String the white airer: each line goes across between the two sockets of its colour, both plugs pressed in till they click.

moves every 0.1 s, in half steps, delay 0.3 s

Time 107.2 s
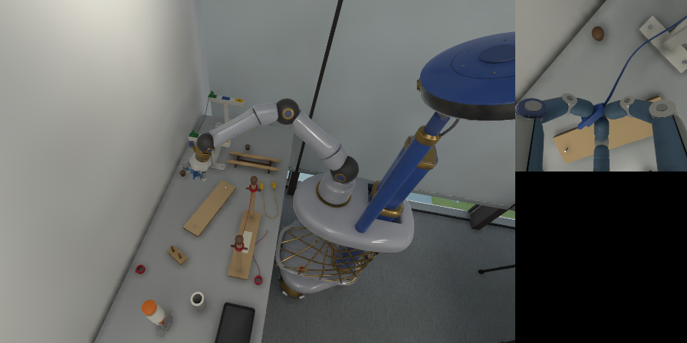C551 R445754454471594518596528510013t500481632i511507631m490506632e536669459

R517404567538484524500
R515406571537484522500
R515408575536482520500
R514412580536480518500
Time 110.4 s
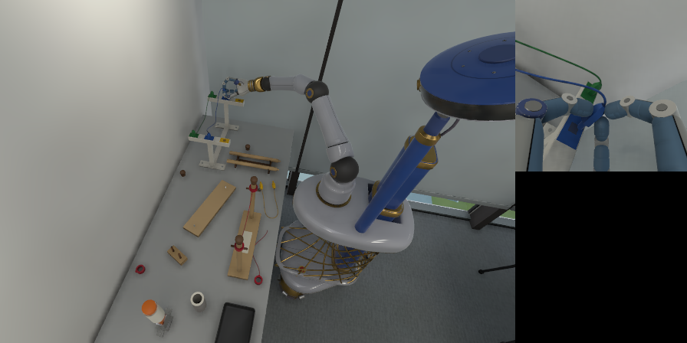C551 R468729571408534519513482597013t500481632i511507631m490506632e572677500

hold
hold
hold
hold
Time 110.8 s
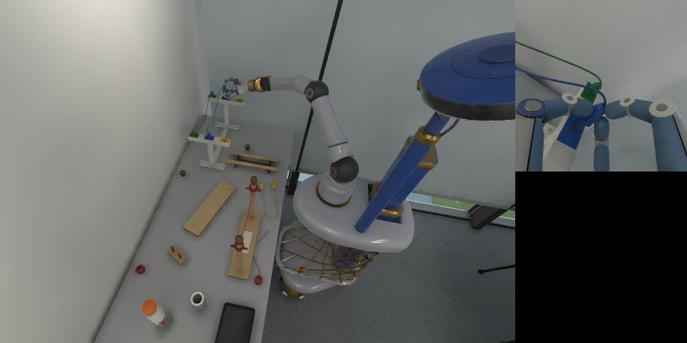C551 R468729571408534519513482597013t500481632i511507631m490506632e572676500

hold
hold
hold
hold
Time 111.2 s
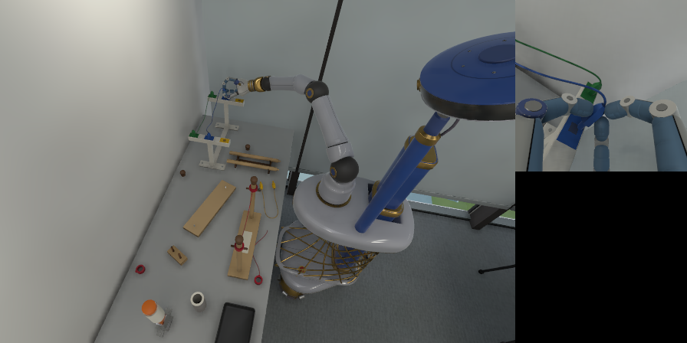C551 R468729571408534519513482597013t500481632i511507631m490506632e572676500

hold
hold
hold
hold
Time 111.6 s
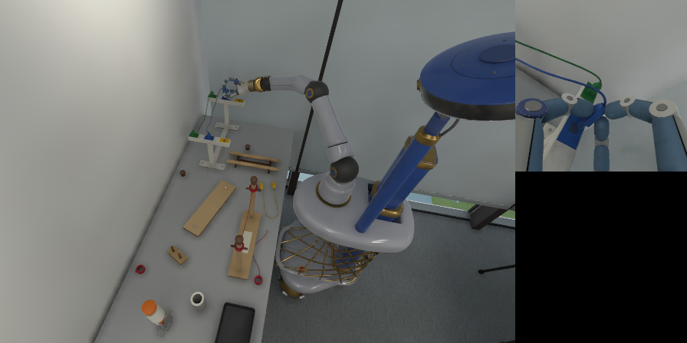C551 R468729571408534519513482597013t500481632i511507631m490506632e572676500

hold
hold
hold
hold
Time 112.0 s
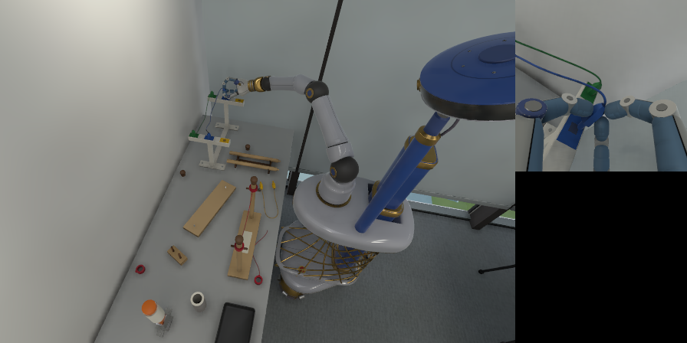C551 R468729571408534519513482597013t500481632i511507631m490506632e572676500

hold
hold
hold
hold
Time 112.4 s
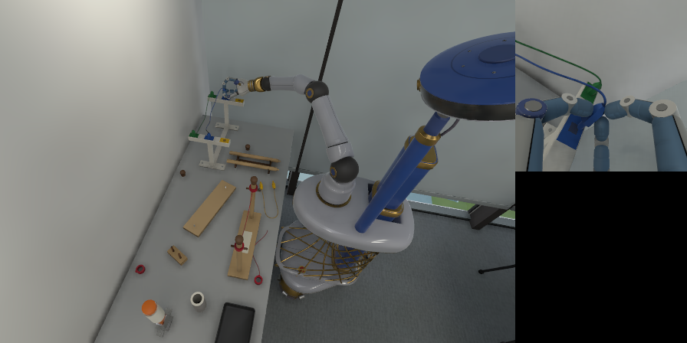C551 R468729571408534519513482597013t500481632i511507631m490506632e572676500

hold
R496506497501500497500
R494512496
R496514497502500499500
